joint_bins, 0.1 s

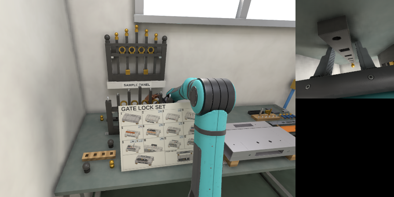R joints 26 13 106 47 73 -115, 729 -146 17, 25 66 -71, -94 34 0, 42. Base. Camera -70 323 615, 78 -44 -44, -47 -88 3

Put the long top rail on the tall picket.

128 128 128 128 128 128 5 128 128 128
